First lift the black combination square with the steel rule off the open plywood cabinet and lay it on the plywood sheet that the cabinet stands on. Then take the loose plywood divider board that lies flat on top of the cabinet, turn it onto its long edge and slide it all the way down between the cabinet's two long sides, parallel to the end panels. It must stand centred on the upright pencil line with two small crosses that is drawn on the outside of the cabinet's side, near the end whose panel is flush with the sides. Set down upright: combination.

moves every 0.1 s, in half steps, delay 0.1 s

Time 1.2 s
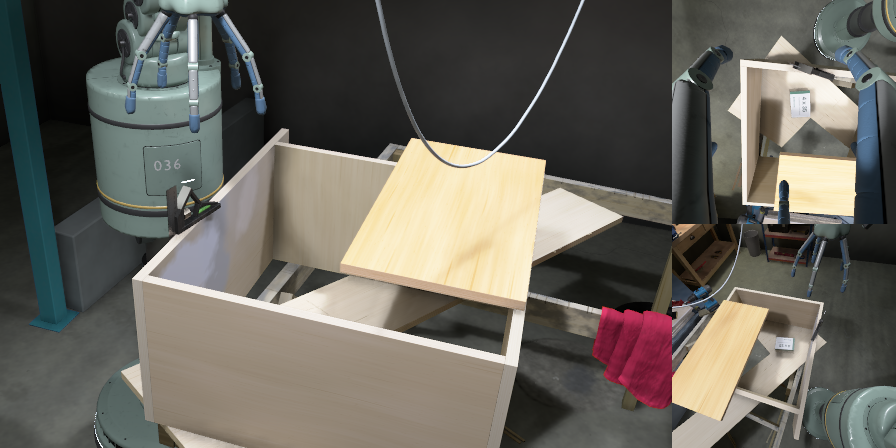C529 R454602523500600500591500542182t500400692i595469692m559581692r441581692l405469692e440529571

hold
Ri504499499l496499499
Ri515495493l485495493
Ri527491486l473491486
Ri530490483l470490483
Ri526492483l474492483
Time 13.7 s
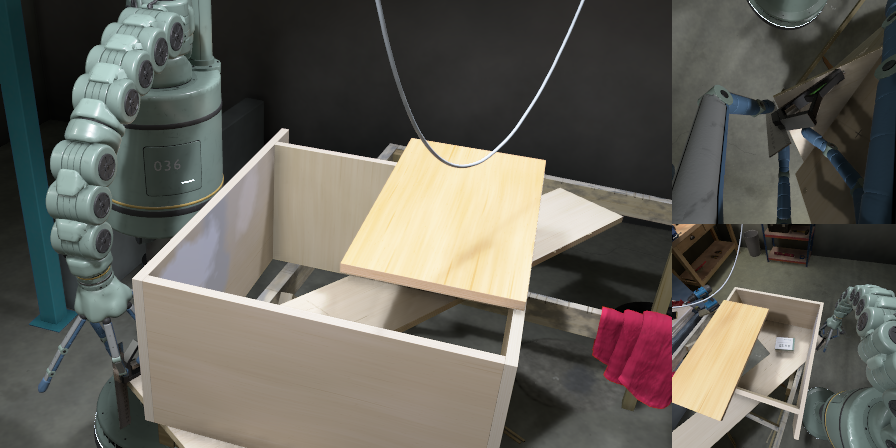C529 R416726521512598513579499439046t500471692i637455666m517524692r483523691l362455665e413605543

R496412502e492428519
R496406502i501500500
R496400502
R496396500
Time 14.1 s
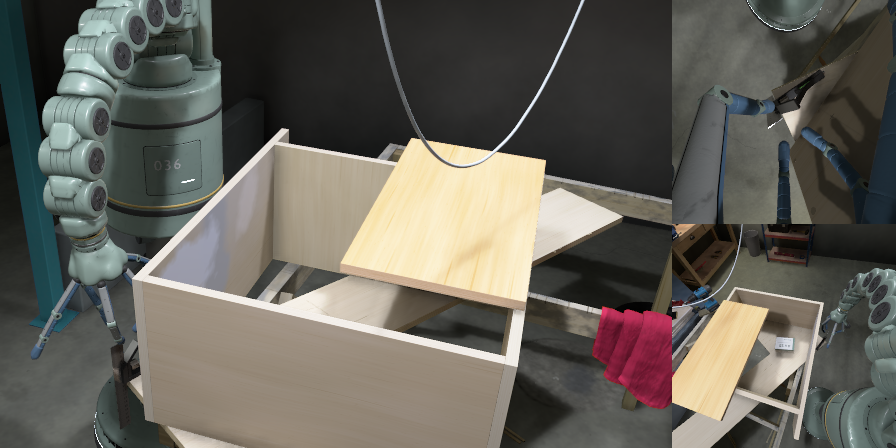C529 R415709522512598513579498439046t500471692i638455665m517524692r483523691l362455665e411592546

R498394500
R498394502
R498394502
R498400500
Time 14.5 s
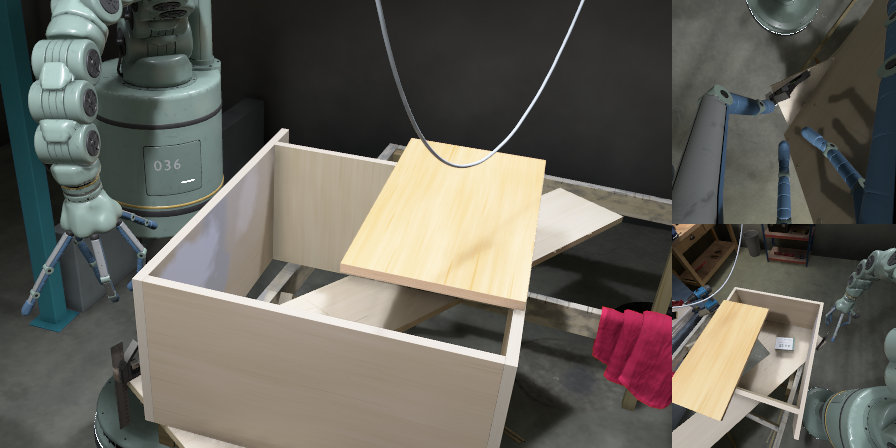C529 R415683522512599513579498439046t500471692i639455665m517524692r483523691l362455665e406570552

R498412502
R498436500
R498460502
R500482500
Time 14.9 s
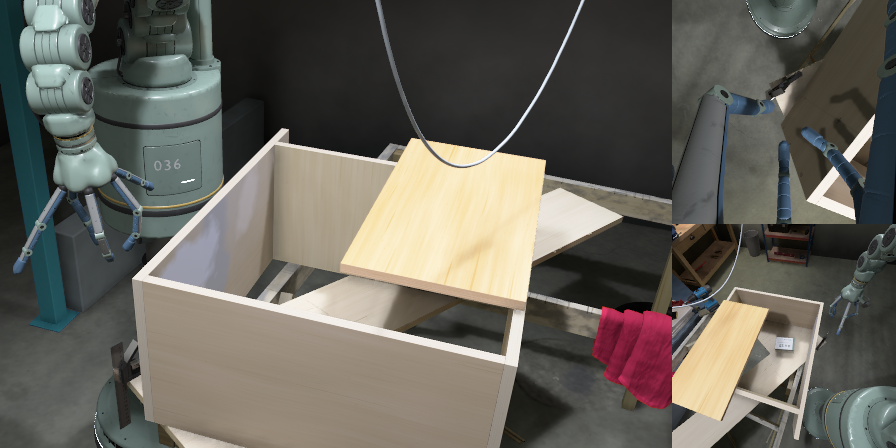C529 R414666522512598513579499439046t500471692i639455665m517524692r483523691l362455665e405560555

hold
R500502500
hold
hold
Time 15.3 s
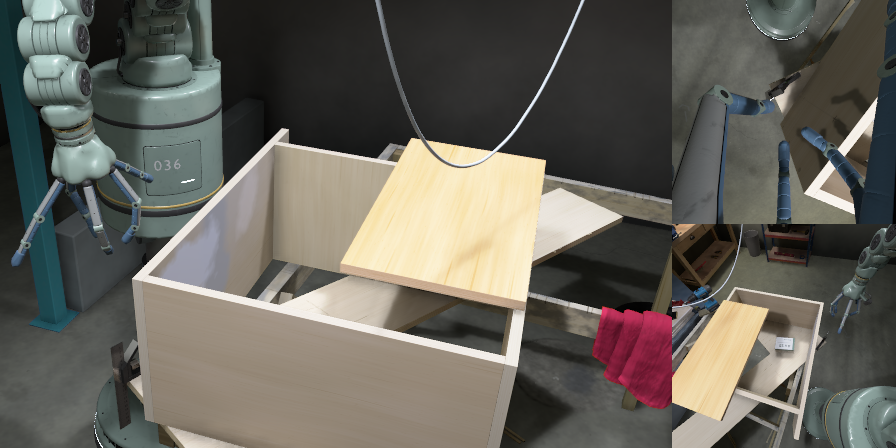C529 R414665522512598514579499439046t500471692i639455665m517524692r483523691l362455665e405560555

hold
R500496500
R500482500e500484500
R500464500e500468502
R500458500e500462502
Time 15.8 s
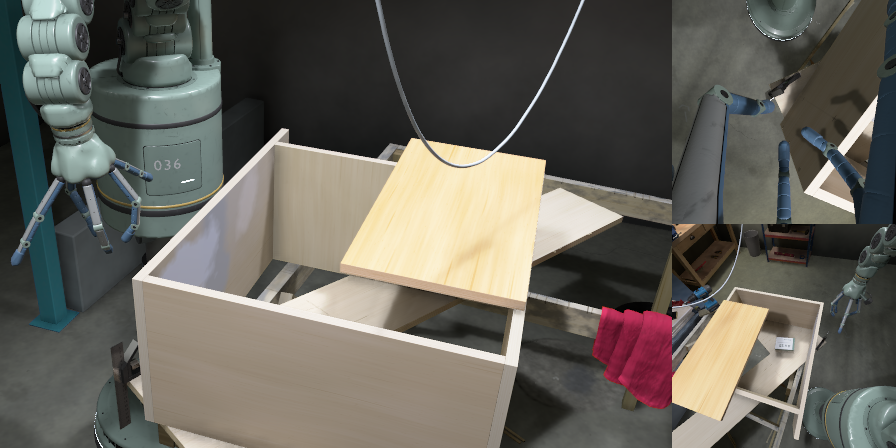C529 R414662522512598514579499439046t500471692i639455665m517524692r483523691l362455665e405556555

R500464502e500466500
R500466500e502468498
R500464500e500464498
R500470500e500468498
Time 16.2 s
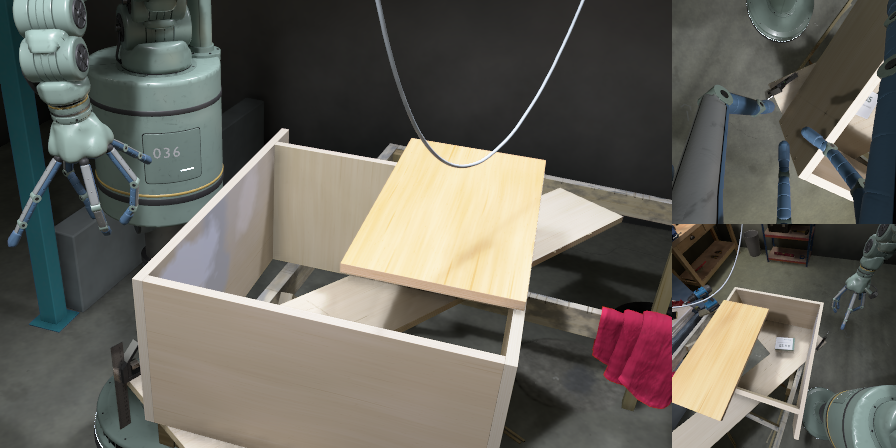C529 R414654522512598514580499439046t500471692i639455665m517524692r483523691l362455665e405548555

R500484500e500480496
hold
hold
hold
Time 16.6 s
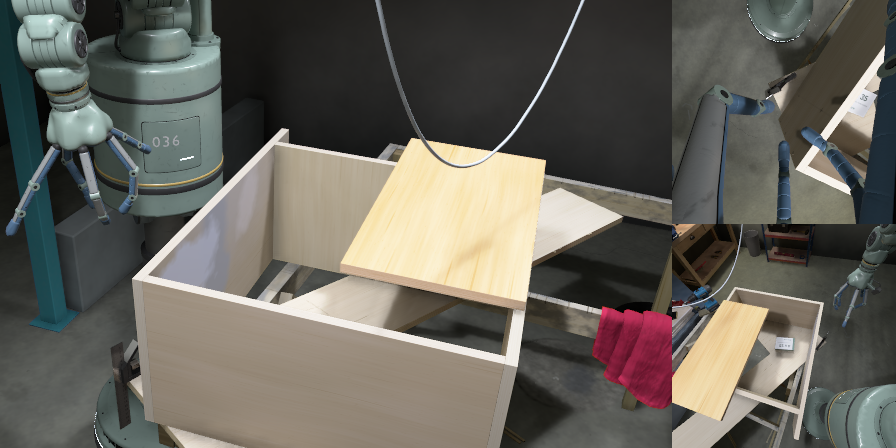C529 R414651522512598514579499439046t500471692i639455665m517524692r483523691l362455665e405546555

hold
hold
Rt500491502i495502504m505507502r495507502l505502504
Rt500470506i482506514m518525506r482525506l518506514
Rt500446503i468510521m532543503r468544503l532510521
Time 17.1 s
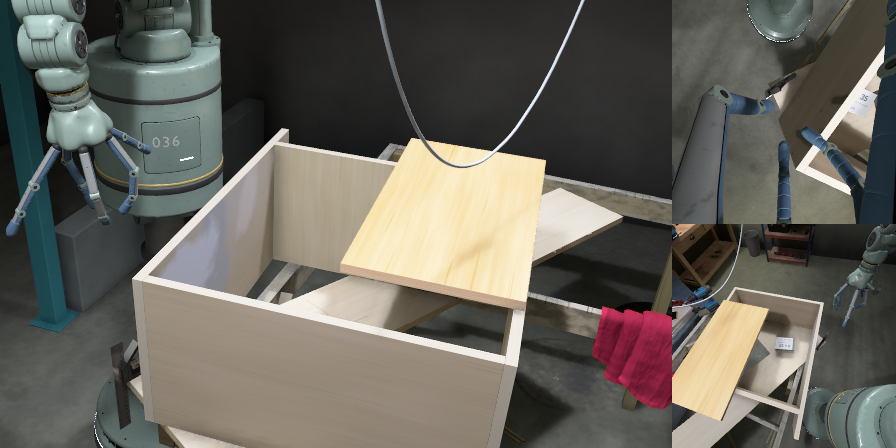C529 R414651522512598514579499439050t500468692i637455667m518525692r482525692l363455666e405546555

Rt500443497i465511520m534547497r466547497l535511520
Ri475508512m524532494r476532494l525508512
Rt500483495l512504505
hold
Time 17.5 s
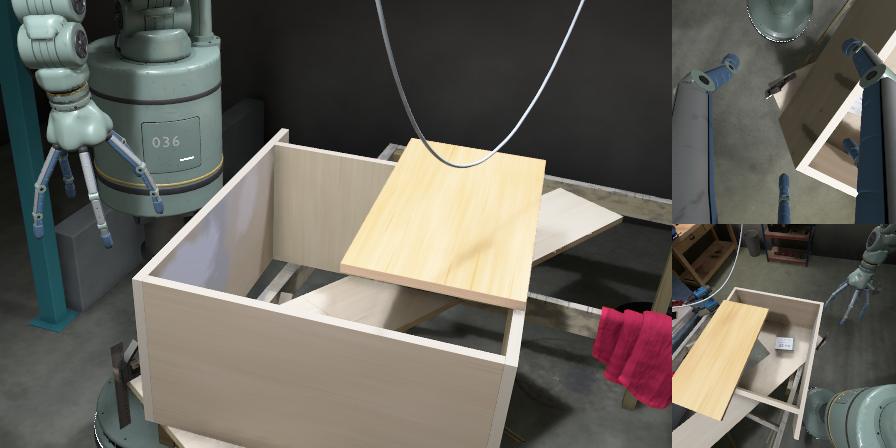C529 R414651522512598514579499439182t500402692i598468691m557579692r443579692l403468690e405546555

hold
hold
R508496505504502500500t500507501i497501501m499499500r501498500l503501501
R519492508508506501500t500513501i491503501m496494500r505494500l508503501
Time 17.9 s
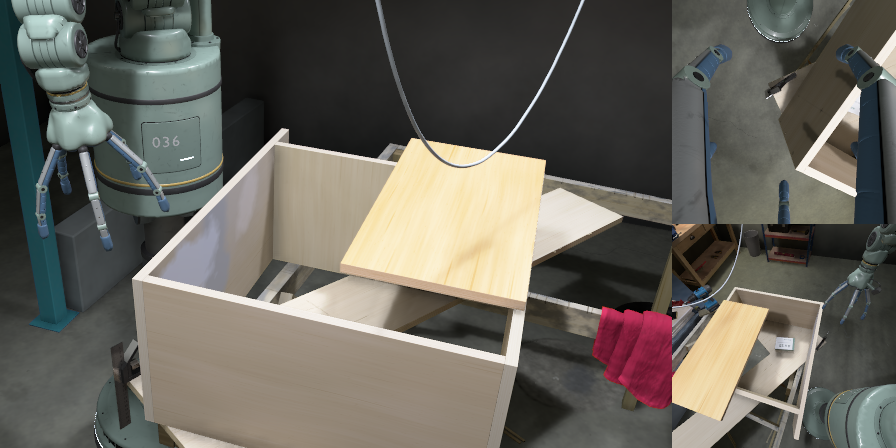C529 R415650522512598514579499439182t500399691i596469691m559581692r441581691l404469691e406546555

R537486513514512501500t500513500i488504500m493491500r507490500l512504500
R552480520518518501500t500508500i489503500m494491500r507491500l510503500
R564476527524522502500t500505500i490503500m494491500r507491500l510503500
R570474528526524500500t500504500i489504500m494491500r507491500l511503500
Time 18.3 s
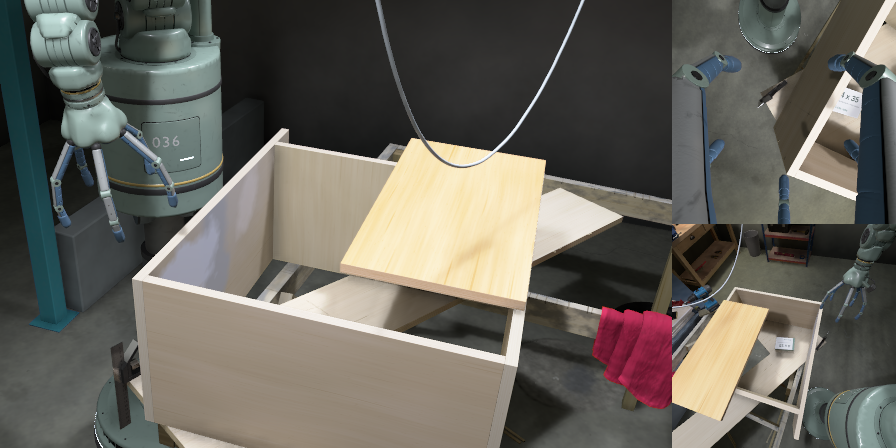C529 R422648526512597522574506433162t500414691i583473692m552571692r449571692l416473692e411546553

R574474528528524500500t500505500i489503500m494491500r507491500l510503500
R572474530530524502500t500506500i490503500m494491500r507491500l510503500e542510477
R572476530528524502500t500507500i489503500m494491500r507491500l510503500e533508471
R568482530528524500500t500508500i489503500m494491500r507491500l510503500e522514476
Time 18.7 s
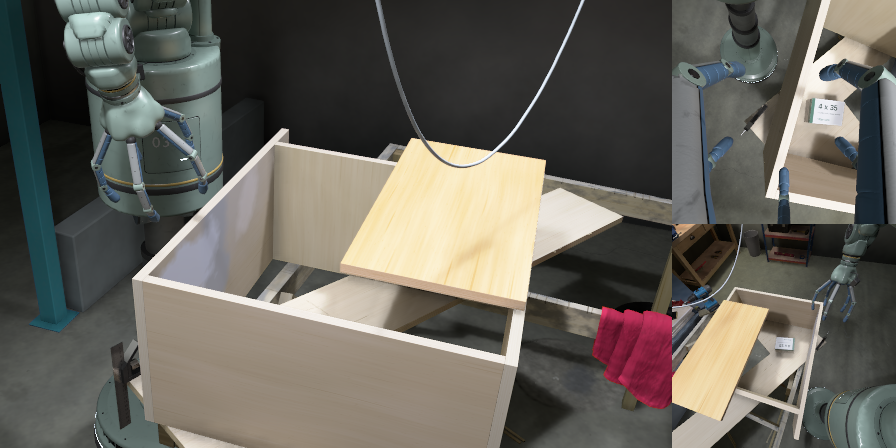C529 R438641533516591538560521423139t500420692i570477692m544561692r457559692l429477692e422548549

R568490532530524500500t500509500i489503500m494491500r507491500l510503500e518526475
R564496529530524500500t500509500i489504500m493491500r507491500l511503500e512532475
R562502527528526500500t500509500i489504500m493491500r507491500l511503500e510536479
R560508525526526500500t500509500i489504500m493491500r507490500l511504500e502536478
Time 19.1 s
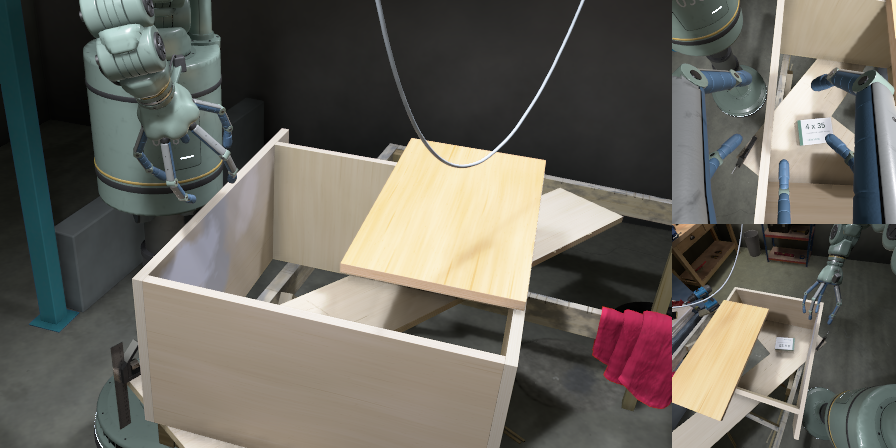C529 R453638541522582553546539420113t500432692i556482692m536549692r466547692l442481692e427552544

R560514525528524500500t500510500i489504500m493490500r507490500l511504500e496544474
R556516525528526500500t500510500i488504500m493490500r507490500l511504500e494544479
R556516527528526500500t500510500i488504500m493490500r506491500l512504500e497546484
R558518527528526500500t500512500i495502500m497496500r503496500l505502500
